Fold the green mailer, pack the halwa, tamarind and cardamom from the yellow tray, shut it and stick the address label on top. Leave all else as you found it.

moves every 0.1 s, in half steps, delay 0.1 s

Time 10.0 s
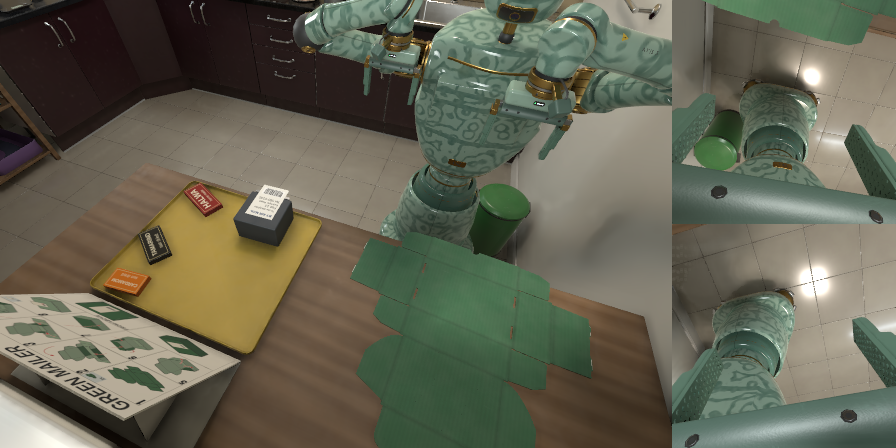C551 R535609448501600500407501538110e481585488 L594605388500600500407500538110e664566388

hold
B501498502
B504493507
R500500500 L499500502 B509487515
L497500500 B513480522
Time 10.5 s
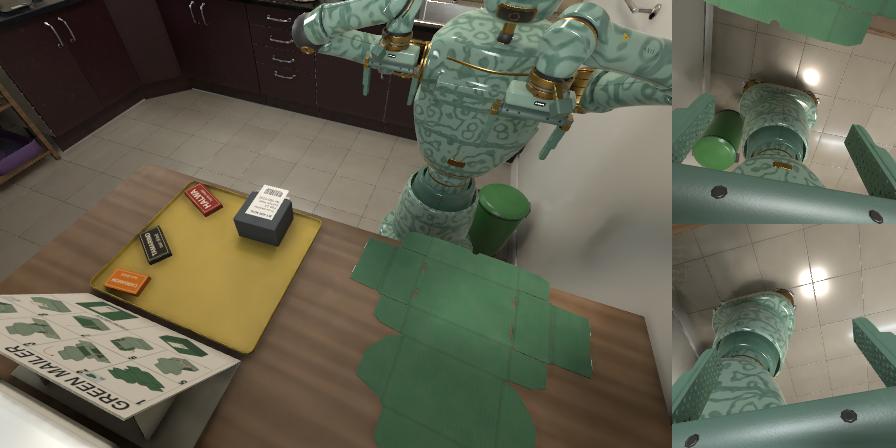C551 R534609447501600500407501537110e480585486 L593605387500600500407500537110e664566389

R498500499 B517474528
B520469534
B522466538
B524464540
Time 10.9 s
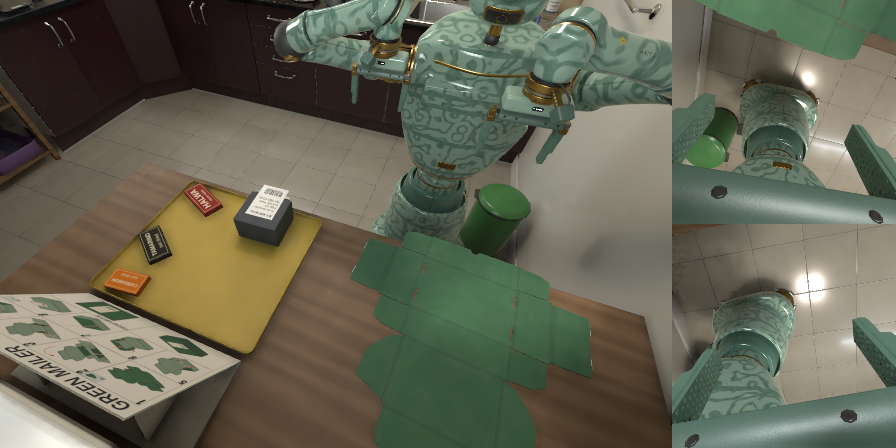C551 R526609437501600500404501528110e470585473 L590605382500600500404500528110e661566390

B525463541
B524463541
B523465539
B521468535
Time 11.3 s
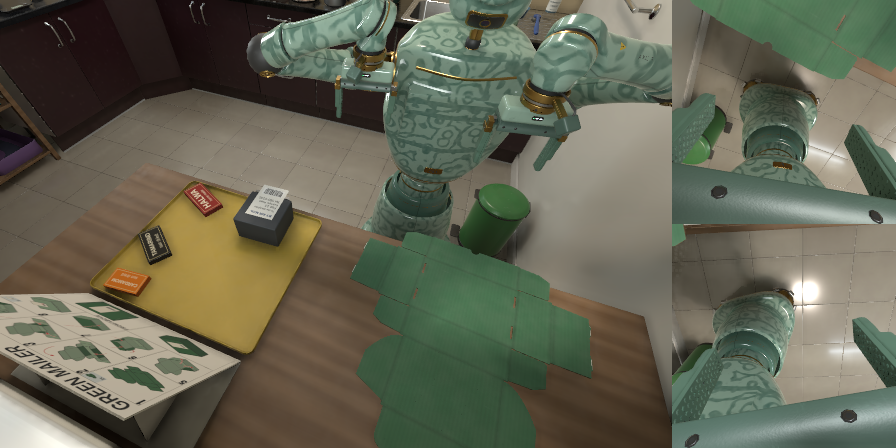C551 R516609422501600500401501517110e457585451 L587606375500600501401500517110e656566391

B518472530
B514478524
B510484517
B505491509
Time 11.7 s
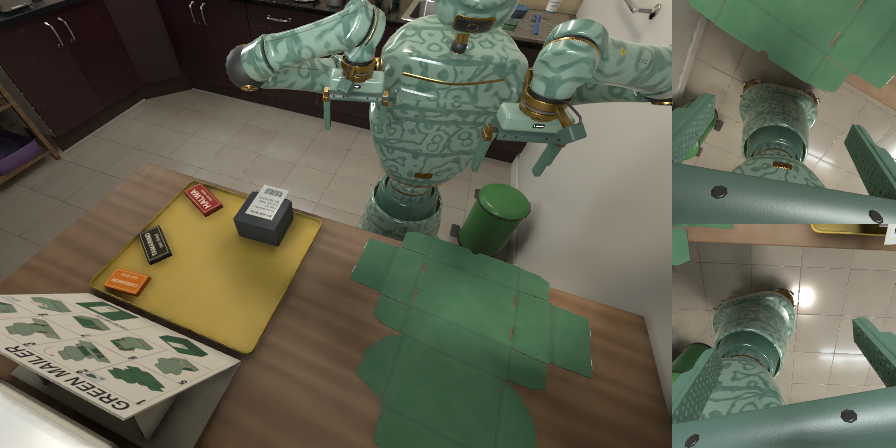C551 R511609412501600501400501509110e449585434 L585606371500600501400500509110e653566392

hold
hold
hold
hold
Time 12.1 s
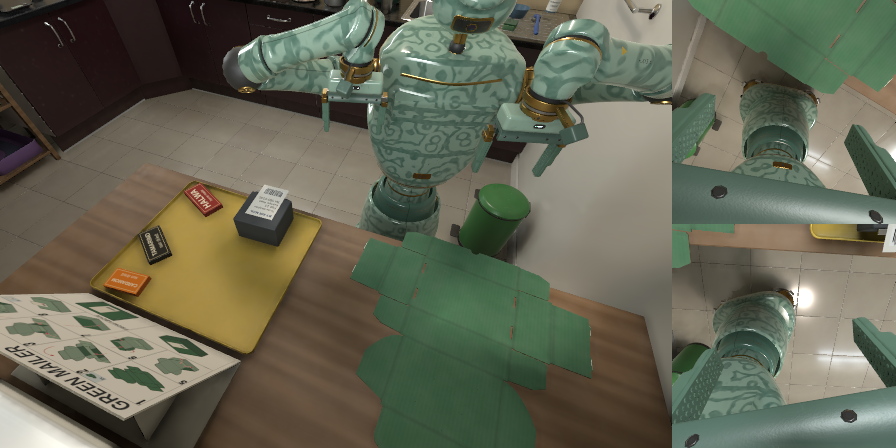C551 R511609410501600500400501508110e447585431 L585605370500600501400500508110e652566392

hold
hold
hold
R500488503e499484507 L500488503e500472516
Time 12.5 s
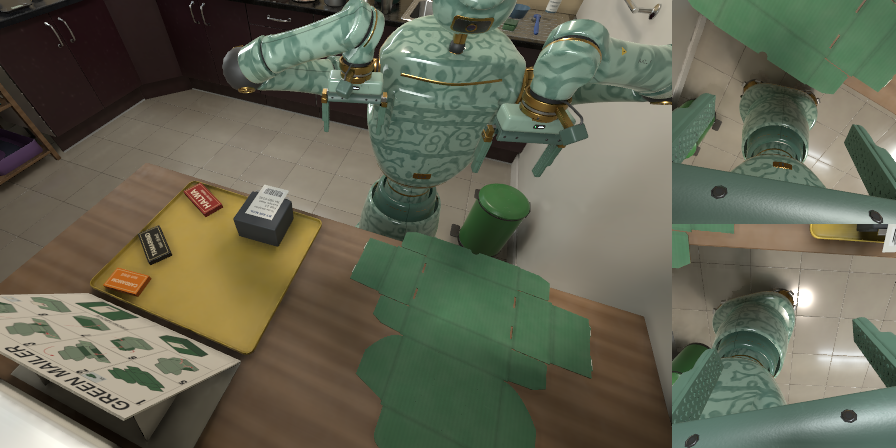C551 R510609410501600500400501508110e447585431 L585605370500600501400500508110e652566392

R501472506e501464518 L501470506e499446527
R501454508497500500500e502446522 L499450507497500500500e495432532
R501444506e502440522 L501444506e492434529
R500444500e505440519 L500444500e491440524
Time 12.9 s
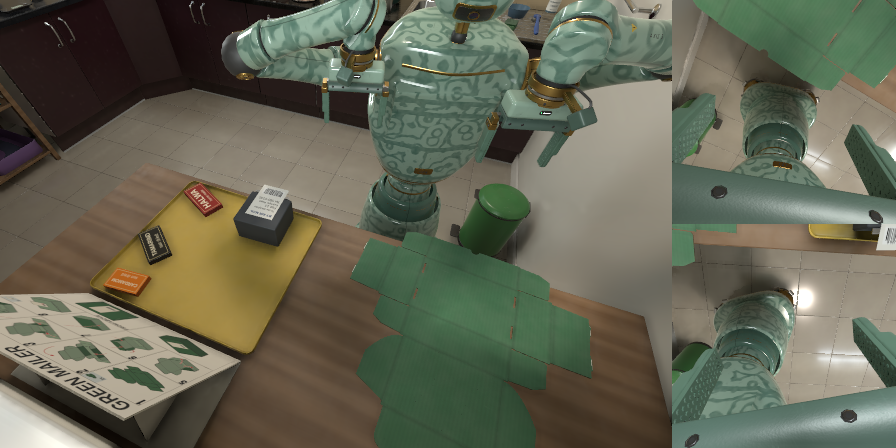C551 R511602411501600500400501508110e447578434 L585598371500600500400500508110e651557396

R500450497e505444517 L501450498e492448519
R500456497e503450515 L501456498e492452517
R501468498501500498500e502458514 L498468499500500500500e494460511
R501484498e500472510 L500486497e495476503
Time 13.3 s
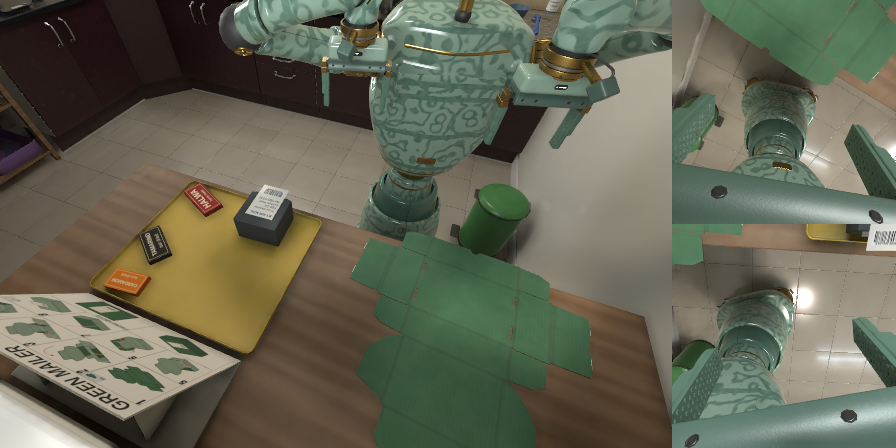C551 R510592410501600500400501508110e448566437 L585588370500600500400500508110e650545401

L500498497502500501500
hold
R500498500 L500498500500500500500
hold
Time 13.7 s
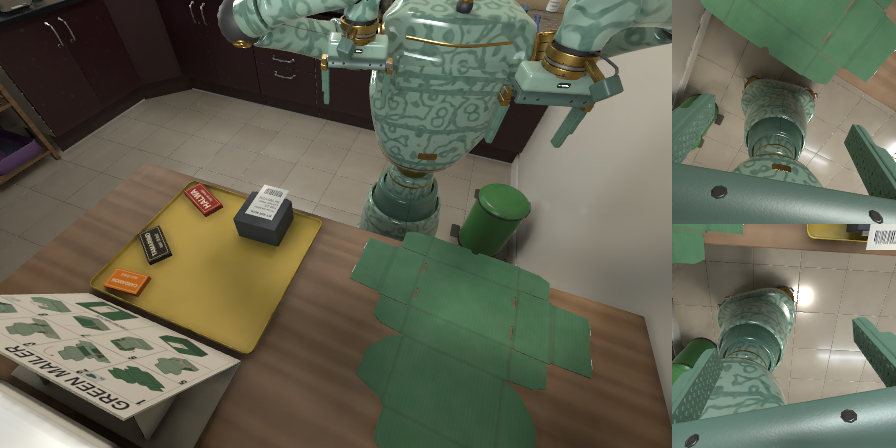C551 R511592410501600501400501508110e448563439 L585588370500600501400500508110e649543401

hold
hold
R504500498501500498500
R511504499503502497500
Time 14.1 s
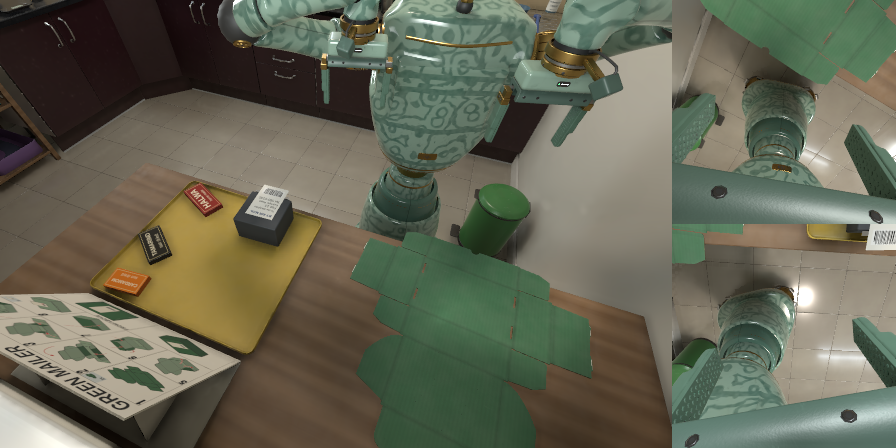C551 R510591410501600500400501508110e448563439 L584587370500600500400500508110e649542401

R517506498505504494500
R524508499508504491500e507502488
R531510497510506488500e507500488
R538512497513510484500e509506482
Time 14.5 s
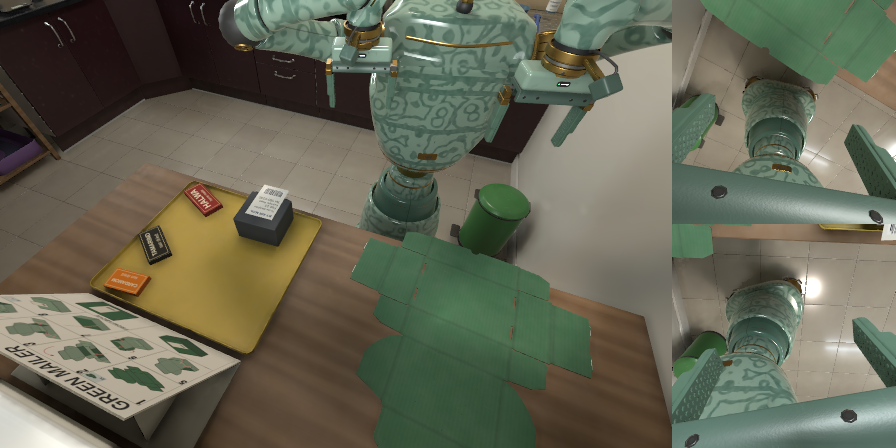C551 R514593409505600504401505510110e449564437 L584587370500600500400500508110e649542401

R547514496515512481500e509510479
R554514497519514479500e512510476
R562514499522518476500e514514473
R572512499527522473500e515516471
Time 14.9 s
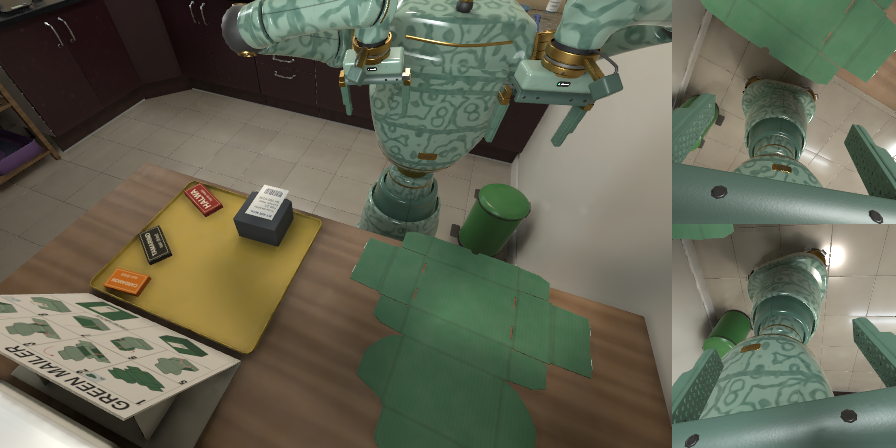C551 R525596408520597515404517521110e451565432 L584587370500600500400500508110e649542401

R580510500532526469500e517520470
R587504500538532469500e518524468
R595498499546538468500e520528465
R601492496553542469500e520532465 L502500501
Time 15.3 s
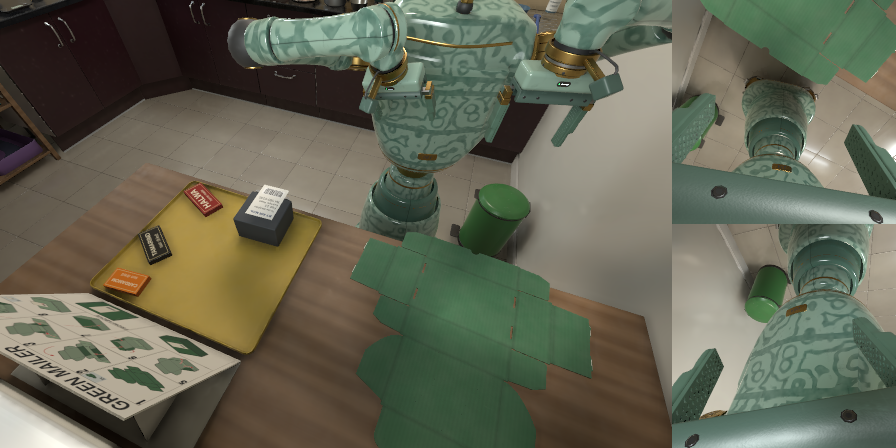C551 R542598408544584531415527545110e455569425 L584587370500600500400500508110e649542402

R604486489562548468500e523538465
R606478480572554468500e526544464
R607472468582558471500e529548464
R604472453590560475500e530550465
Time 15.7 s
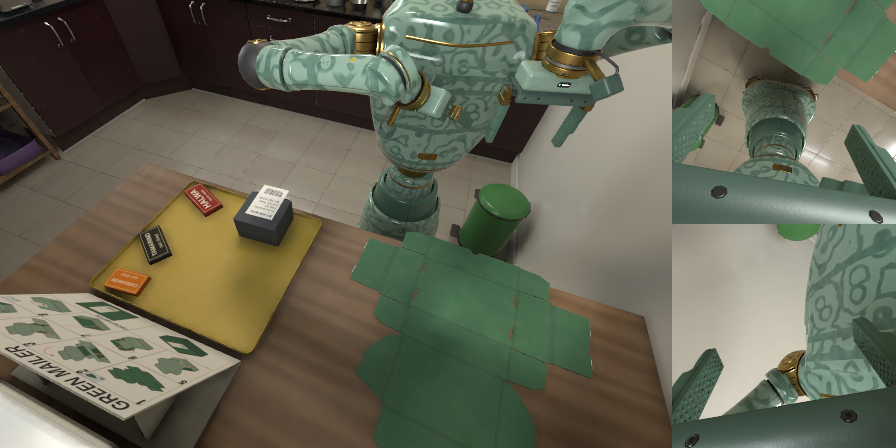C551 R564595404573553544443512581110e460576418 L585588370500600500400500508110e649542401

R601480438587558478500e535548466
R599498428578556483500e538536469
R596520425568554488500e543522468
R588538419559554494500e545514469
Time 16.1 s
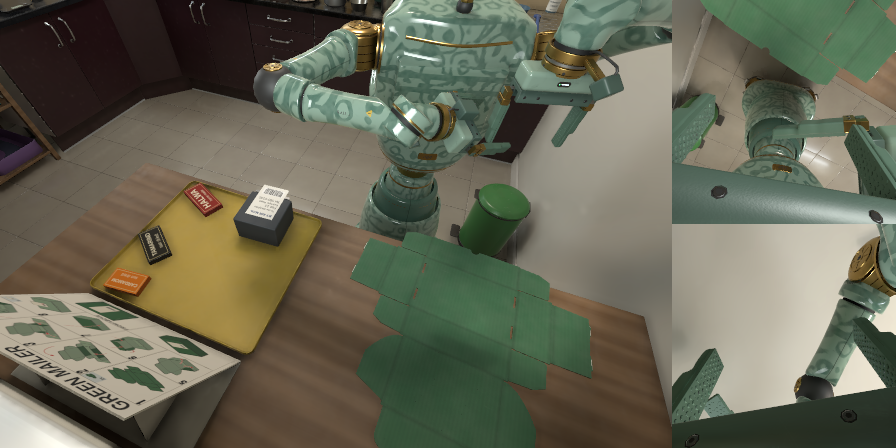C551 R584592391593518531477464590110e468584410 L585587370500600500400500508110e649542401

R578548406546558501500e547502471
R561552395528562507500e546484475
R543556389518564512500e549472478
R533552401533564513500
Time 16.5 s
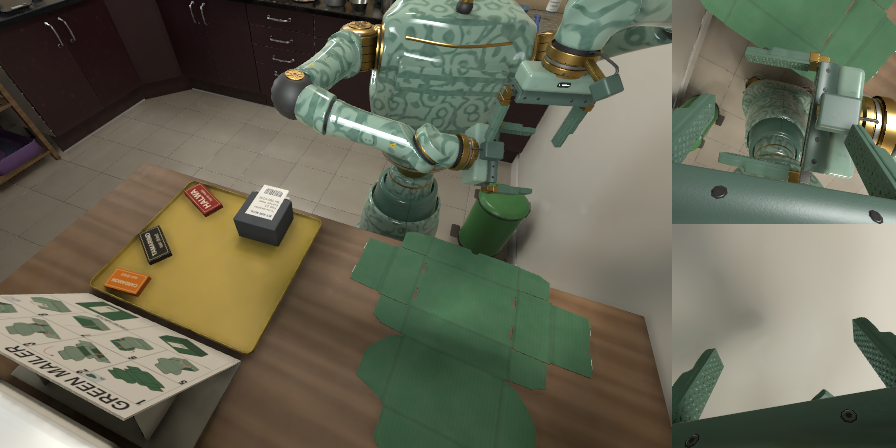C551 R600603371599515497512439578110e478585404 L585588370500600500400500508110e649543401

R533534437567556505500
R538516474600548490500
R541512500616546480500
R542518515620546481500
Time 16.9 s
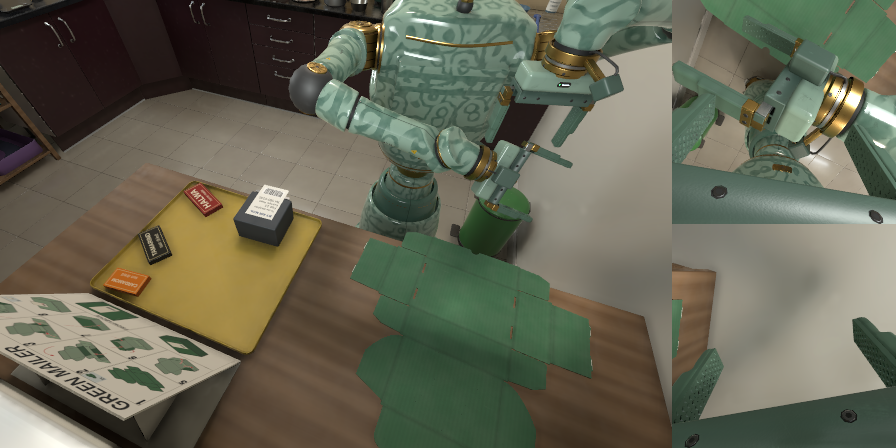C551 R607609360593525472532409526110e488579400 L585588370500600501400500508110e649542401

R540528527619544485500e543496488
R538534538618542490500e542496490
R534542553617542494500e543496491
R528544564614542502500e542492493
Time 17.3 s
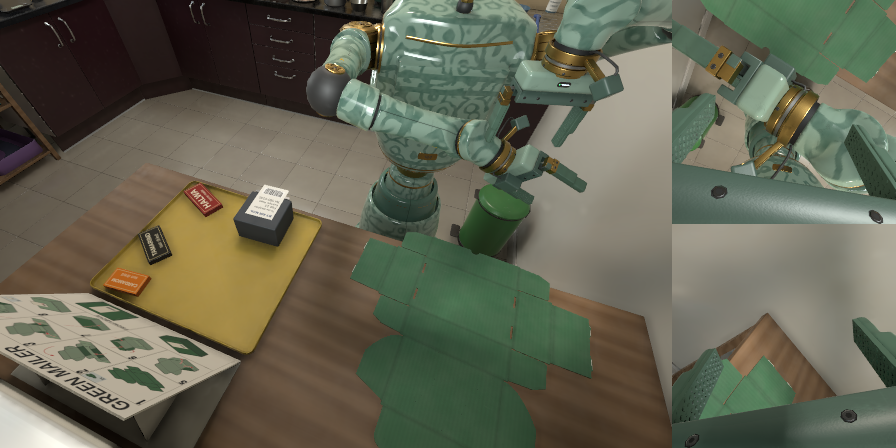C551 R616616366587540472516423439110e497579397 L585588370500600500400500508110e649542401

R518550571608544512500e541490494
R491558562586544528500e534492496
R463558542554538541500e521492499
R445552527532532546500e514498498
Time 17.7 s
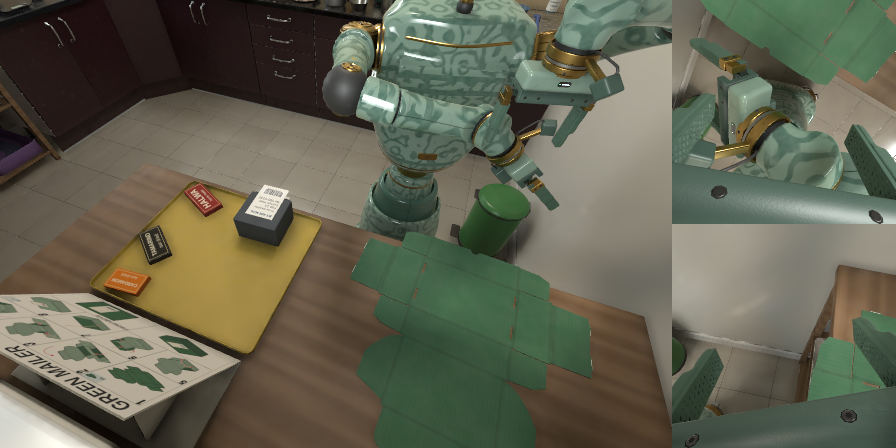C551 R617627379573566483494481402110e504577396 L585587370500600500400500508110e649542401

R435544520519528546500e511500499
R433536516512528546500e511500499
R435524514509526543500e511500499
R436516513504524539500e511500499
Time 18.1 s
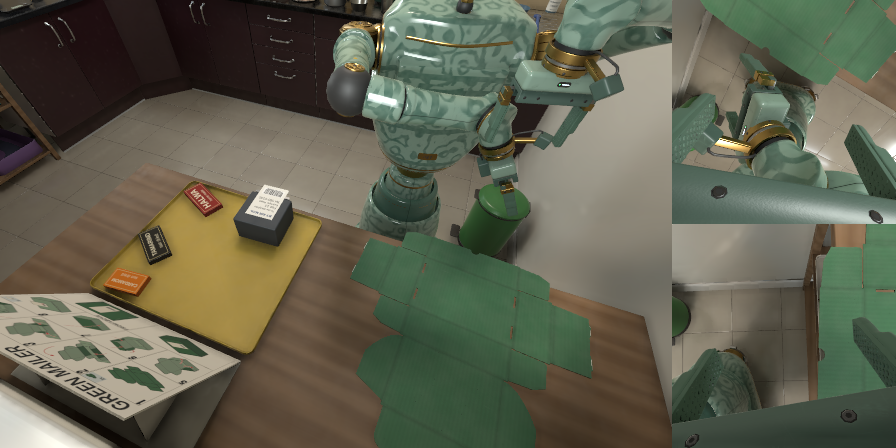C551 R604636383545588482478491403110e507577396 L585588370500600500400500508110e649542401

R436510510500522538500e508500499
R438502507497520536500e510496500
R443496503497516533500e510496500
R449492500493514531500e508500499
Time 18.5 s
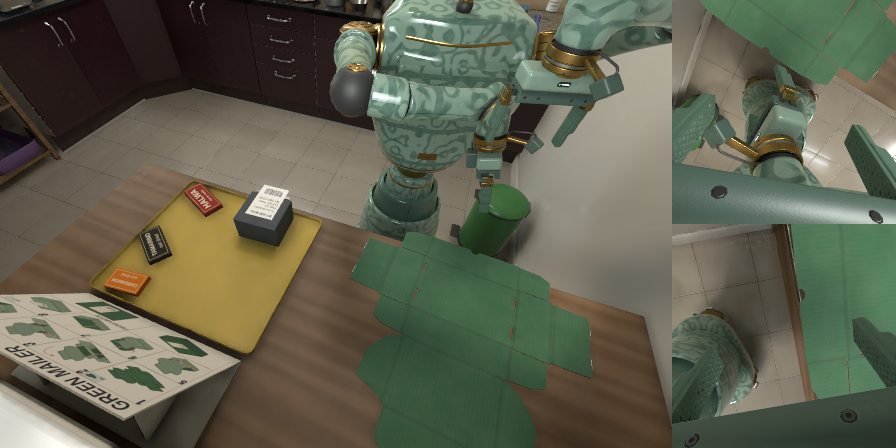C551 R591637385518596478466485407110e508578396 L585587370500600500400500508110e649542401

R453490498492512527500e508500499
R458486495490512522500e510496500
R464484494489510520500e507496501
R469484493488508518500e506500499
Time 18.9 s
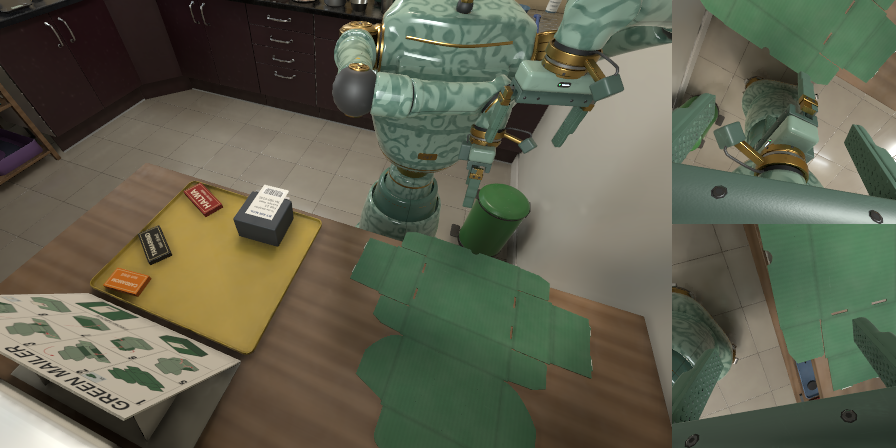C551 R581635385498596472461474412110e509577396 L585587370500600500400500508110e649542401

R474486494490506515500e506500499
R479486494492504514500e506500499
R484486495491504511500e503498500
R487488497492502509500e503498500
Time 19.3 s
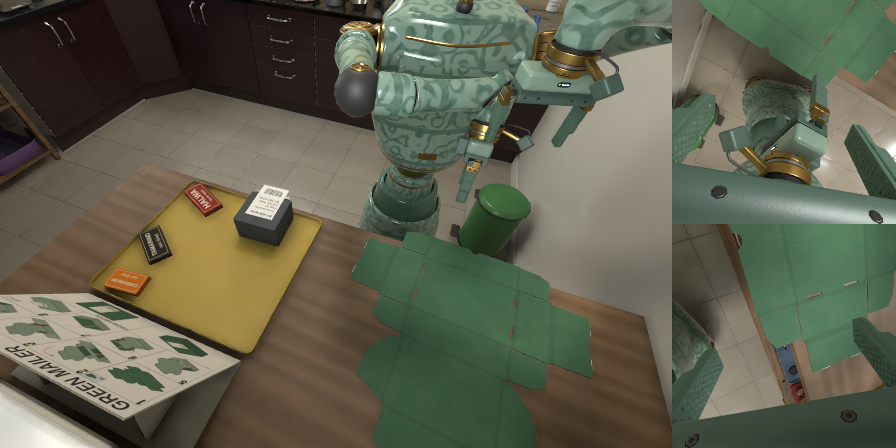C551 R577633384488594467461465415110e510577396 L585588370500600500400500508110e649542401

R490490497495502506500e500498500
R494494498496502505500e503500500
R496496499
R499498502
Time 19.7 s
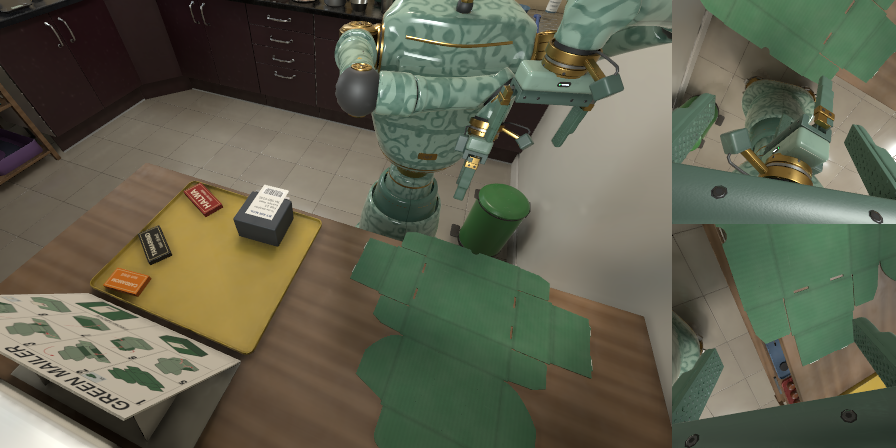C551 R574631383483591463462459417110e511577396 L585588370500600500400500508110e649542401

hold
hold
L516526487495536496500
L531554474489570494500
L539570467488586493500
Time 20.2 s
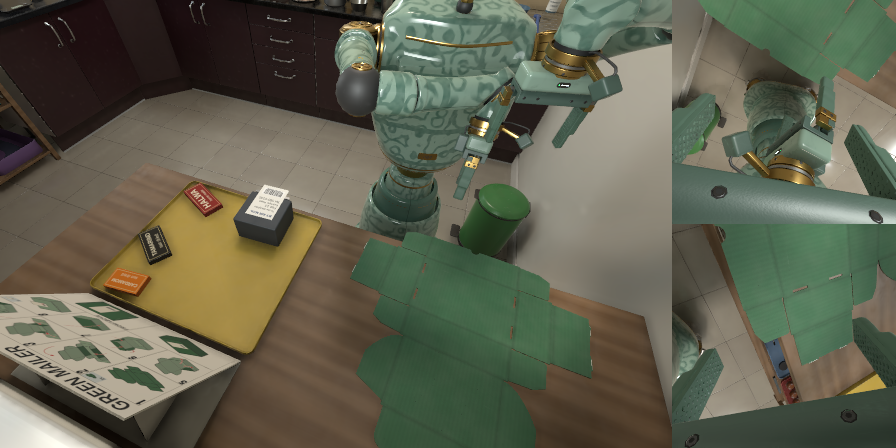C551 R574631383483591463462459417110e511577396 L586589369501600499401501517110e650544400

L542570467488588493500
L538568469488588493500
L538568469488588493500
L539568467488586493500
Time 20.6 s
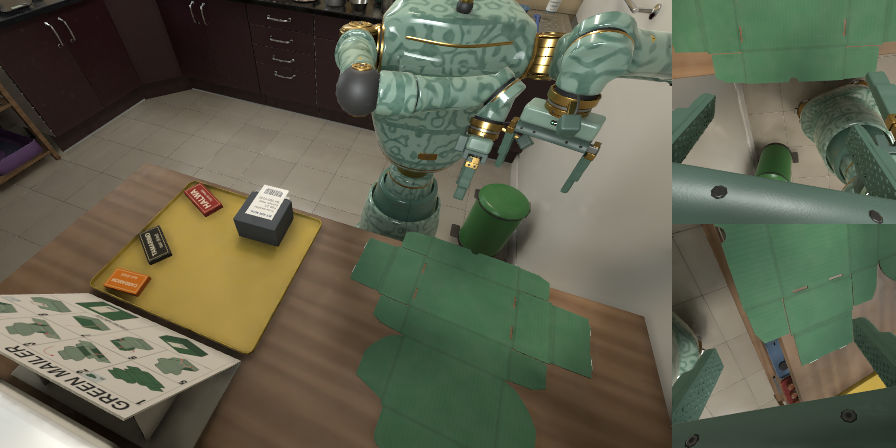C551 R574631383483591463462459417110e511577396 L594604362502599490431509572110e659561394

L539568467488586493500e544604497
L541568469488588493500
L541568469486588492500
L539568467486588492500
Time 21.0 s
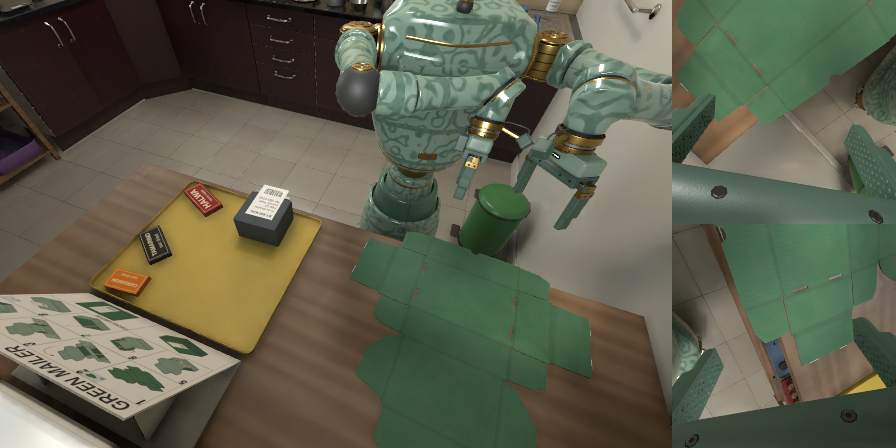C551 R574631383483591463462459417110e511577396 L602619355497598482487517598110e668582393

L537564470488580493500
L522542482493552497500
L508514493
hold
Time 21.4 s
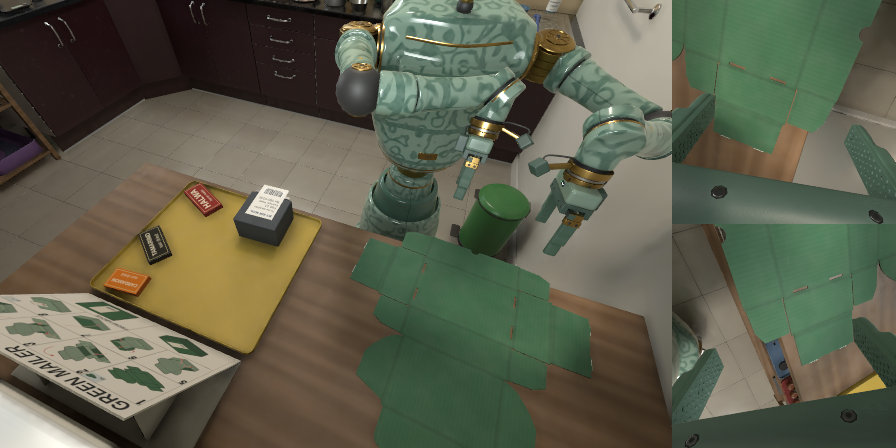C551 R574631383483591463462459417110e511577396 L609631349490597478539524589110e674599397

L499498502498500499500
hold
hold
hold
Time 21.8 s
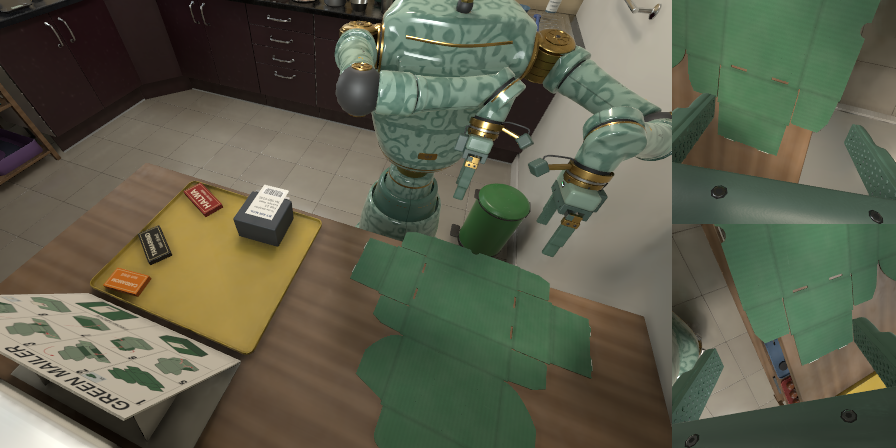C551 R574631383483591463462459417110e511577396 L609631349490597478541525588110e674599397

hold
L499498502
hold
L499498502
hold
L500498503
hold
R500520500496500502460 L492522507504500498500
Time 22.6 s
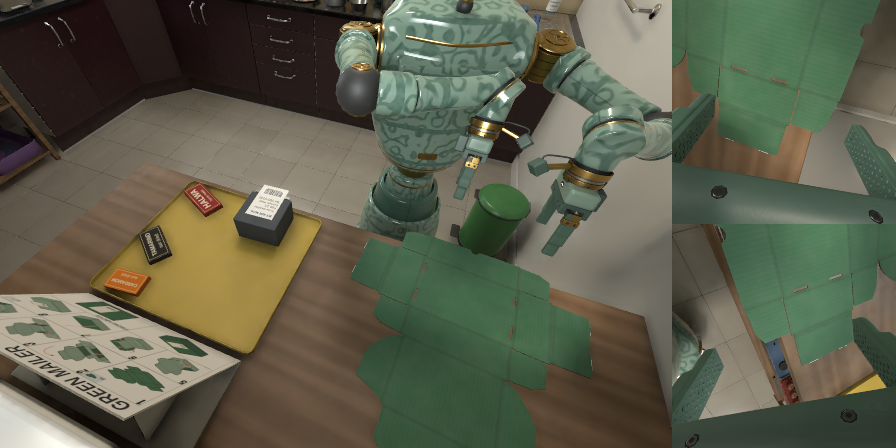C551 R574631383483591463462459417110e511577396 L609631349490597478541525588110e674599397

R500560500488500506460 L482566513511500496500
R500592500481500508460e527558496 L472602519515500494500
R500600500477500510460e532566498 L468612521516500493500
R502600501477500510460e536566500 L468610523516500493500
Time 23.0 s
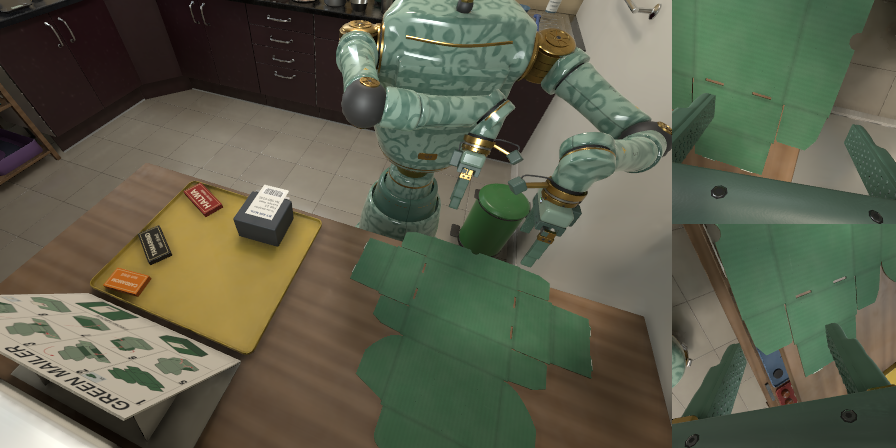C551 R574644383479587455463450422054e514583395 L605646352493599486541516590110e671604397

R502600501477498510479e537566504 L468608523516500493500
R500594500481498508500e534564509 L471602520513500493500
R500580500485500506500e527558511 L477590515509500495500
R499562502489500504500 L486572512507500498500
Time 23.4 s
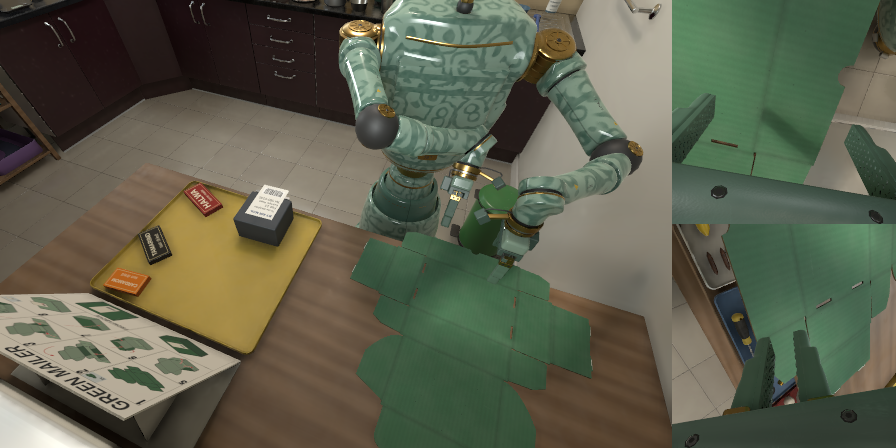C551 R574665382473577442468436430018e522597396 L599668357499600497542504591110e662615396

R500544503 L495556506
R500526500 L499534502
R502512501 L500516500
hold
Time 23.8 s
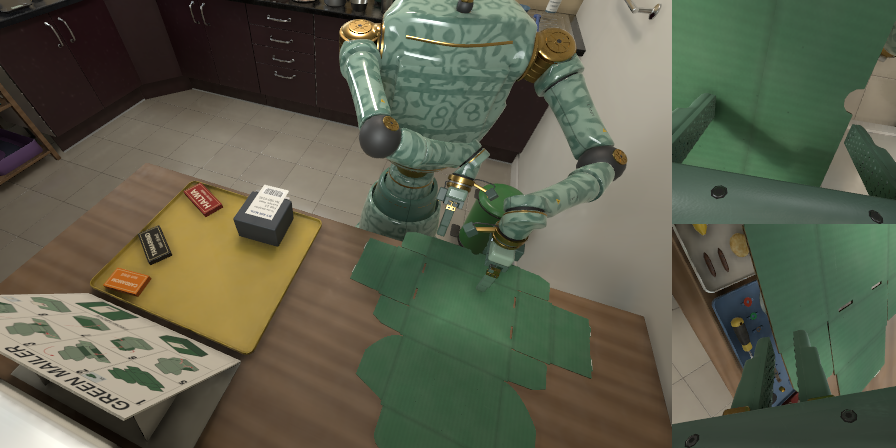C551 R575673383472575439468433433018e524605398 L597678358499600498542502591109e659622398

hold
R498500499
hold
hold
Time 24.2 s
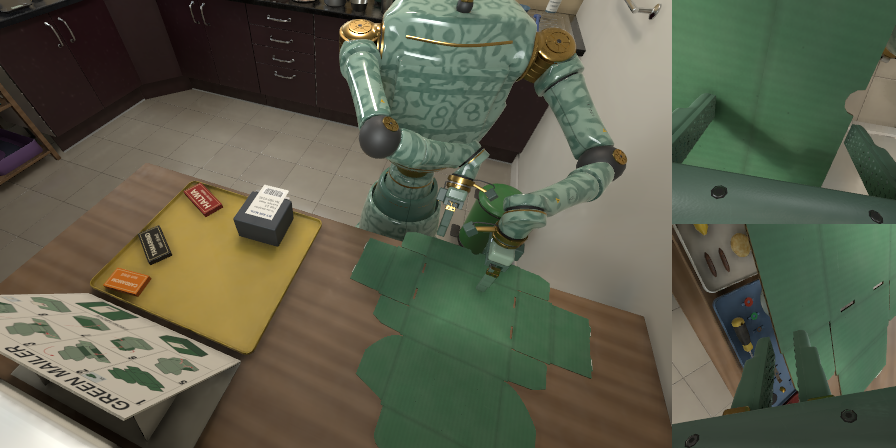C551 R575673383472575440468433432018e524605398 L597678358498600497542503591109e659622398

R498498499
R497498497
hold
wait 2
R500500497 L499506502504500498497
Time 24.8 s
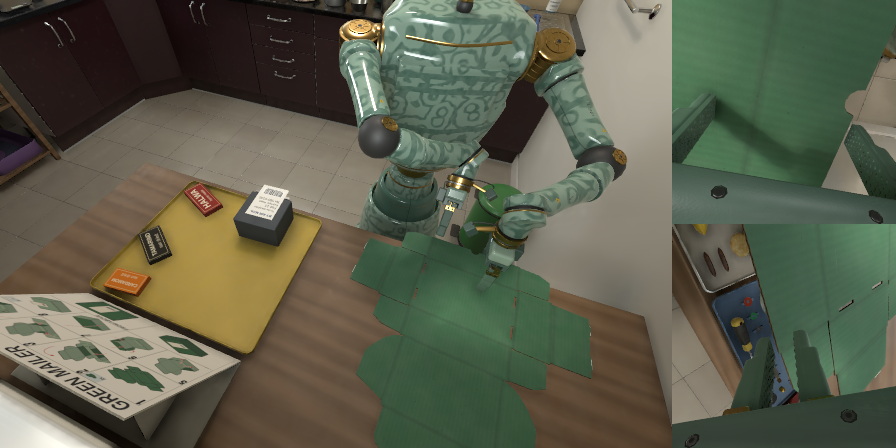C551 R574673382472575440468433432018e524605398 L597678358498600497542503591109e659622398

hold
R498500496 L500508503504500498497
R498500496
R498500496 L500504503512500494497
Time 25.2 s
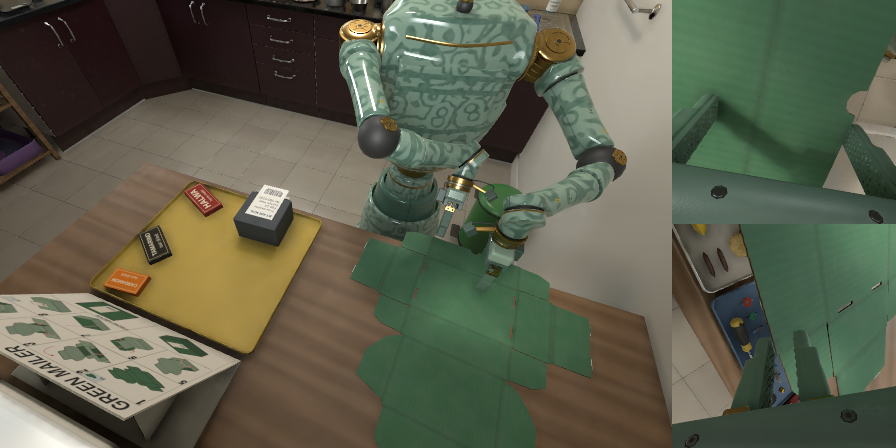C551 R574673382472575440468433432018e524605397 L597678357499600497542503591105e659622398

R498500496 L500502503519502492500
R498500496 L500500503522500492497
R497502495 L500502503520500491500
R493506487 L500504503515500494497
